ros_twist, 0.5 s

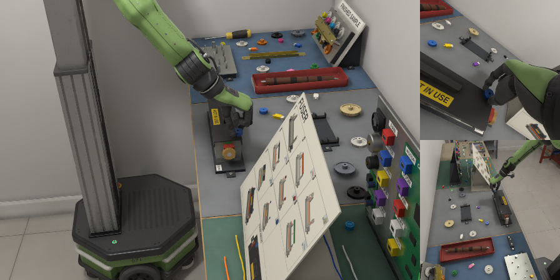R 361 -596 98, 0 1 -100, 100 -5 0, 2, tips 2 33 125, 27 56 125, 6 45 70, -10 41 61. Base. Camera 176 -1815 843, 8 84 -53, 99 -13 -6

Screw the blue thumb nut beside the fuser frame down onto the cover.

twist: {linear: {x: 0.000, y: 0.000, z: 0.000}, angular: {x: 0.00, y: 0.00, z: 0.00}}
gripper: {position: 0.000}
thumb: {thumb_x: 0.010, thumb_y: 0.005, thumb_z: -0.009}
index: {index_x: -0.008, index_y: 0.001, index_z: -0.003}
middle: {middle_x: 0.000, middle_y: 0.000, middle_z: 0.000}
ring: {ring_x: 0.000, ring_y: 0.000, ring_z: 0.000}
cmd_vel: {linear: {x: 0.000, y: 0.000}, angular: {z: 0.000}}
